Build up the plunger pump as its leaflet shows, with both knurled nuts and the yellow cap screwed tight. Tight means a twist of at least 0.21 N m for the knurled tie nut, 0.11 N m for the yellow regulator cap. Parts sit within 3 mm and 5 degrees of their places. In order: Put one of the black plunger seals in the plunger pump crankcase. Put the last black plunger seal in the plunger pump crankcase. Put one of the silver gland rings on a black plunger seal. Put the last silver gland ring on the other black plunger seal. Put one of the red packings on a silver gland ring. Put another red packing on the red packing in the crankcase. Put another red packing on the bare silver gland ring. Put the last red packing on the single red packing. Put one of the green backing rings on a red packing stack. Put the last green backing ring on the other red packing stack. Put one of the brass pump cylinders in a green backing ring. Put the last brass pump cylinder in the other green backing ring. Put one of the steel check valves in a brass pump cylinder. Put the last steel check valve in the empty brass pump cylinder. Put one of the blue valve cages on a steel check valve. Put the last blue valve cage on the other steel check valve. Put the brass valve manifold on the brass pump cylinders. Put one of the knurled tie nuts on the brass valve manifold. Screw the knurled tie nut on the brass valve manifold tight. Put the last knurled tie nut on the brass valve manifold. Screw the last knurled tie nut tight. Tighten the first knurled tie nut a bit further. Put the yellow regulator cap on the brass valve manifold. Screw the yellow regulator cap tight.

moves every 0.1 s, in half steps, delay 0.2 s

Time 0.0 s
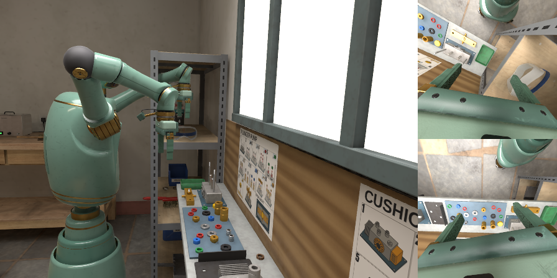C509 R459554502499600500460499591110e405477459 L467526603500600500459500591110e413487648

hold
L499502498498498501500
L499508498496492502500
L500514496492488502500
R498498501 L502518495488484502500
L501520493482480505500
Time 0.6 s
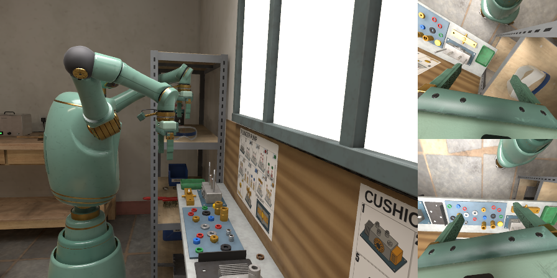C509 R459554502499600500460499591110e405477459 L467528602499600498455502589110e413488648

L501522493478478505500
L501516493472478504500
L501510493470480503500
L502502495467482502500
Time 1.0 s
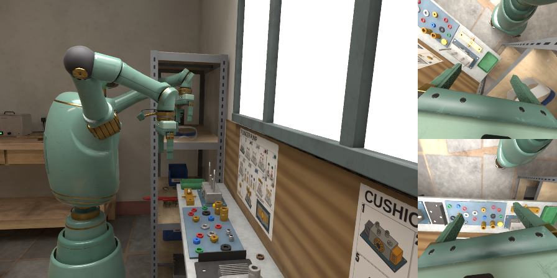C509 R459554502499600500460499591110e405477459 L467533600497599483442512581110e413491653

L501496497467484502500e495546550
L501490502466484500500
L503486505466486500500
L500486504475490500500
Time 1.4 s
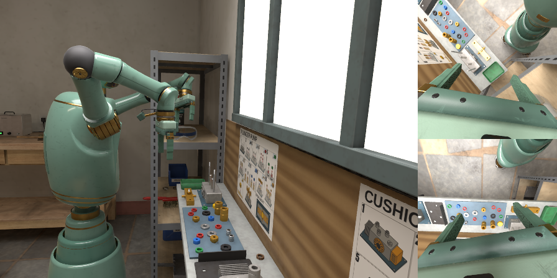C509 R459554502499600500460499591110e405477459 L468533600500591460431529567110e413499663

L498492501488496499500
hold
hold
L501498502497500499500
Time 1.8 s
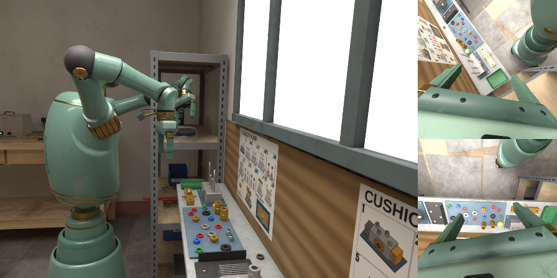C509 R459554502499600500460499591110e405476459 L468531600503584447428539557110e410504670

L499488507486494499500
L499476512473490496500
L498468517465490494500
L497464524465490494500
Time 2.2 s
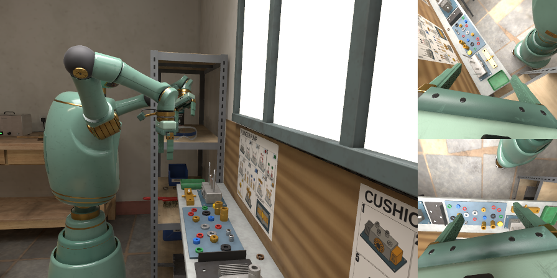C509 R459554502499600500460499591110e405476459 L468529601505580441426543552110e409506672

L496458530466490491500
L493456533467490489500
L487456539469490485500
L482454546472490481500
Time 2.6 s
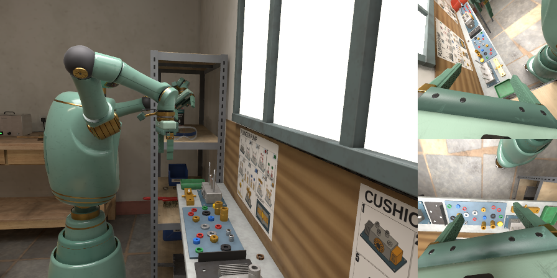C509 R459554502499600500460499591110e405476459 L468521607515562423426559533110e403513682

L472456554476490477500
L461462555482490471500
L452472555490490469500
L444480555499490469500
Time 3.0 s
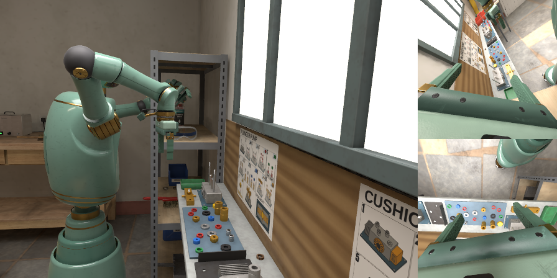C509 R459554502499600500460499591110e405476459 L462511619533540414438577512110e388522696

L437490552509490470500
L433500548519492472500
L432510543526494477500
L434518542530496484500
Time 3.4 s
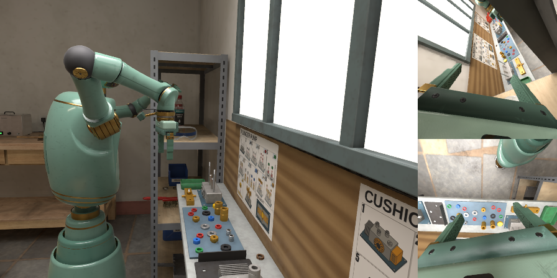C509 R459554502499600500460499591110e405476459 L451508630547535419454588511110e373526703

L438526545534496491500
L441532546537496496500
L441534546538498500500
L443536547539498504500
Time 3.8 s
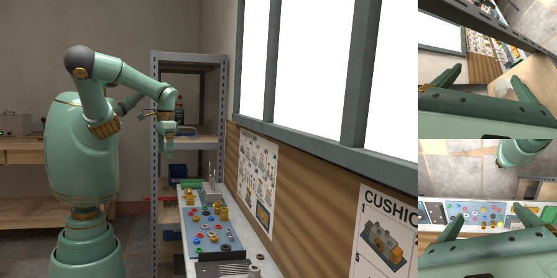C509 R459554502499600500460499591110e405476459 L437512640555546430464588530110e355525706

L446540547538500507500
L447542549537502510500
L445544550538502511500
L446546552536502512500
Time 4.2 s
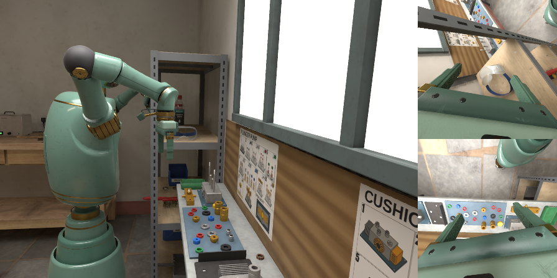C509 R459554502499600500460499591110e405476459 L423521651553567448461574555110e339523706

L444550553535504515500
L444552553535508518500
L443556551532510521500
L442562552530510522500
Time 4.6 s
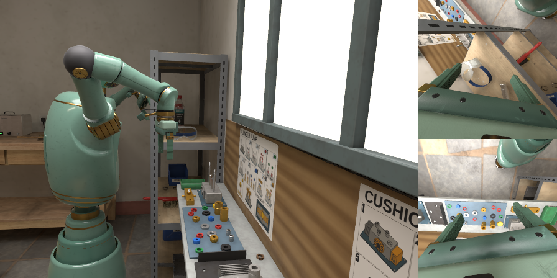C509 R459554502499600500460499591110e405476459 L412530661546581464457556571110e331523704

L440566553528510523500
L440568553528510526500
L440572553525510530500
L439574551523508531500
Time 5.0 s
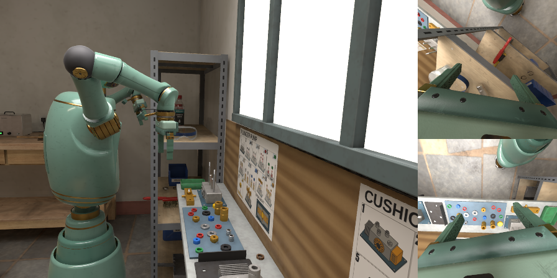C509 R459554502499600500460499591110e405476459 L400544672531593480456532584110e321523701

L440568548520504528500
L444560544516502525500e477504487
L457546534512500523500
L470532525510498515500
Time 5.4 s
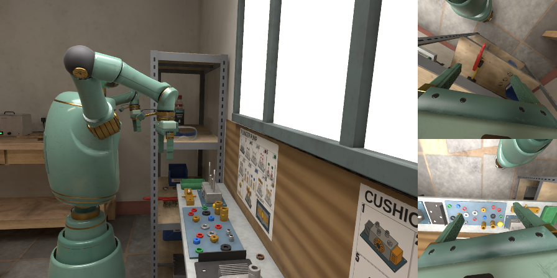C509 R459554502499600500460499591110e405476459 L386559682510599494457509590110e313523698

L484516513507498508500
L493504504502500504500
hold
hold
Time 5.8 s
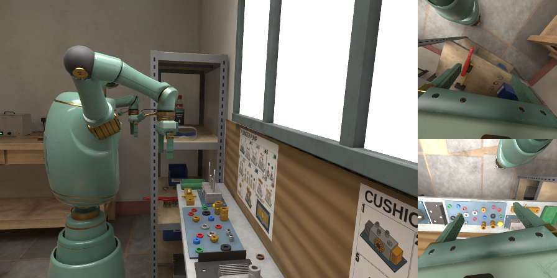C509 R459554502499600500460499591110e405477459 L381565687500600500456500590110e310523696

hold
R499496498 L500500500
R499492498e496486505 Le500494500
R499486498e497476506 Le497488499
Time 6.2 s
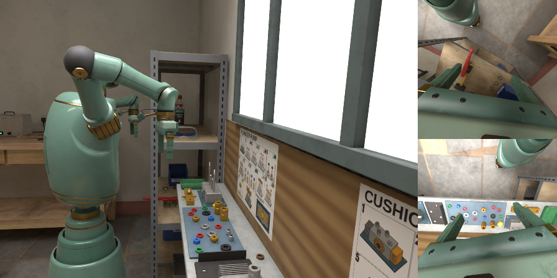C509 R459554502499600500460499591110e405477459 L381565687500600500456500590110e310523696

R498480501e498472505 L500500500e497482499
R498476501e499468503 Le497478499
R499472498e499466503 Le497476499
R499468498e500462500 L500500500e497472499
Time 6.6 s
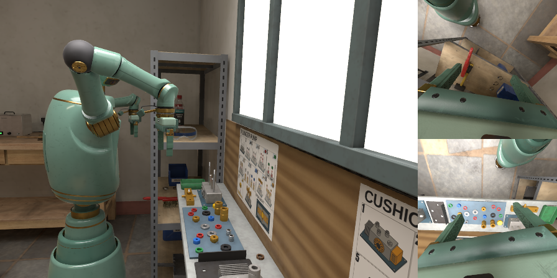C509 R458550502499600500460499591110e404471460 L381565687500600500456500590110e310520696

R500466500e500460500 Le497468499
R500462500e500458500 Le497466499
R500460500e498456501 L502500499e497466499
R500458500e498456501 Le498466501
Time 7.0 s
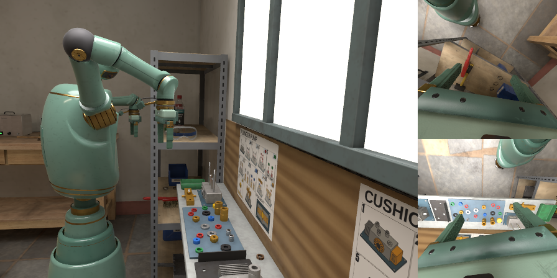C509 R458543502499600500460499591110e404464461 L381565687499600500456500590110e309515696

R500456500e498458501 Le498468501
R500456500e497458499 L500498500e498468501
R500458500e497458499 Le500466500
R500460500e500460500 L500498500e500466500
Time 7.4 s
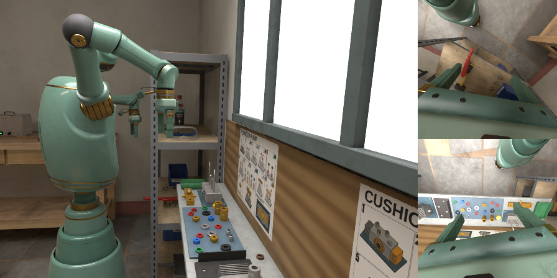C509 R458534502499600500460499591110e404455461 L381566687499600500456500590110e310508696

R500462500e500460500 Le501468502
R500462500e499460498 Le503468501
R500466500e501462497 L500498500e503468501
R500470500e504464498 L500496500e503468501
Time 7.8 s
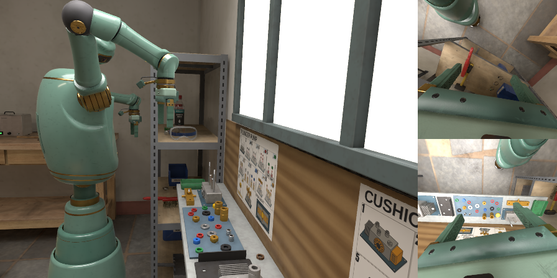C509 R458525502499600500460499591110e404446461 L381565687499600500456500590110e310501697

R500472500e505464497 Le503470501
R500476500e505470497 L500498500499500498500e503474501
R500482500e502480499 Le503482501
R500488500e500488500 L499498498
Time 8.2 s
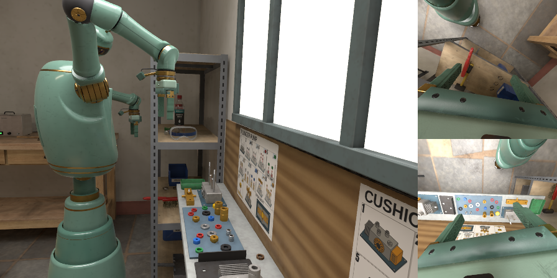C509 R459518502499600500460499592110e405438461 L381565687500600500456500590110e311494697

Re500494500
hold
hold
hold
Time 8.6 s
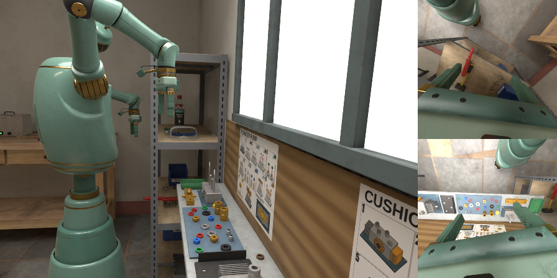C509 R459517502499600500460499591110e406435461 L381565687500600500456500590110e312491697

B499498500
B498494500
B497489500
B495484499
B493479499
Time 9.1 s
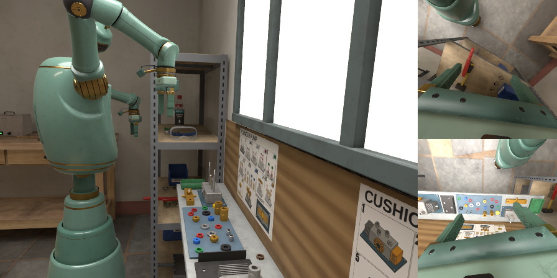C509 R459516501499600500460500591110e406435460 L381565686500600500456500590110e312491696

B492474499
B491470499
B490467499
B489464498
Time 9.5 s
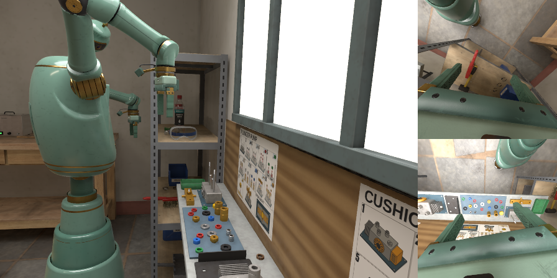C509 R460516491499600500460500592110e406435450 L382565677500600500456500590110e313491687

B488461498
B487458498
B487456498
B486454498
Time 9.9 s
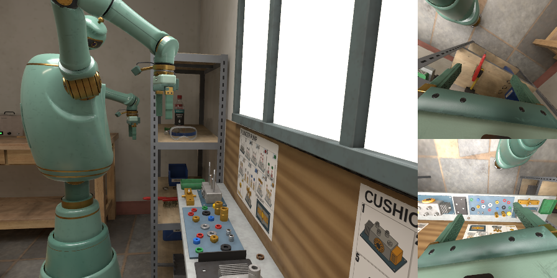C509 R461517475499600500460499592110e408435434 L385565660500600500457500590110e316491671

B486453499
B486453499
B485453498
B486454498
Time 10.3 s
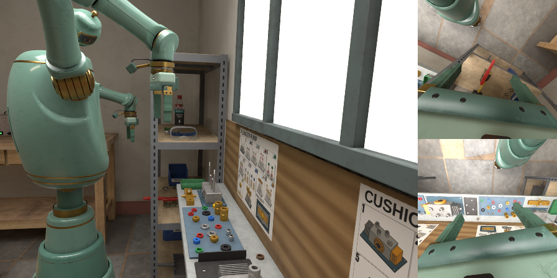C509 R463517453499600500461499592110e410435413 L388565639500600500457500590110e319491651

B486455498
B486456498
B487458498
B489462499
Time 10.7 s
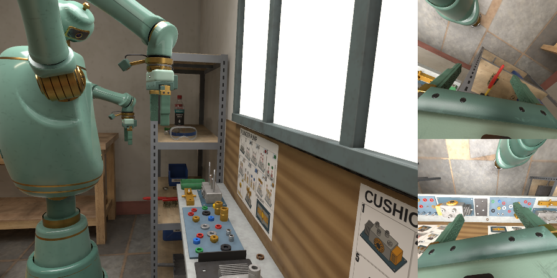C509 R465517431499600500461499592110e411435392 L391565618500600500458500591110e322491630

B489465499
B490468499
B492472499
B493475499
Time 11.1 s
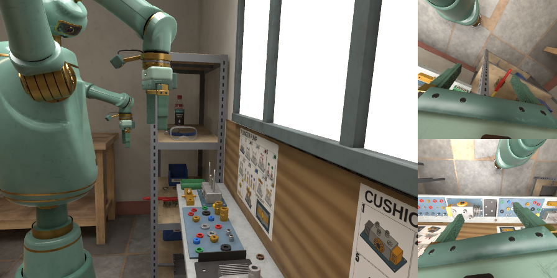C509 R467517413499600500462499592110e413435374 L393565600500600500458500591110e324491612

B494480499
B495485499
B497490499
B498495500
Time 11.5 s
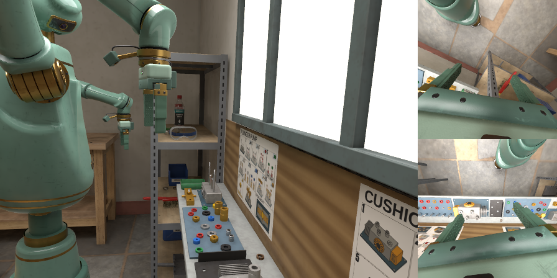C509 R468517401499600500462499592110e414435362 L395565588500600500458500591110e326491601

B501495497
B507488490
B513476480
B518465471
